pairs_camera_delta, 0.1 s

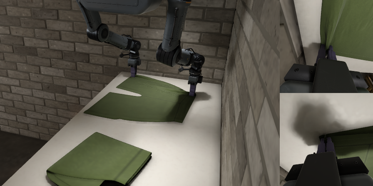R 310 2 1514, -3 90 44, -40 39 -83, 7. L -42 -125 1762, -3 90 43, -40 39 -83, 11. Base. Camera 658, 3 -90 -43

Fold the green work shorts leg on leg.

R: position x=-3 y=+6 z=-4 rotation rx=-0.5 ry=-0.1 rz=+0.2 grip=-1 | L: position x=-3 y=+4 z=-4 grip=-4 | base forward=+0 left=+0 turn_left=+0.0
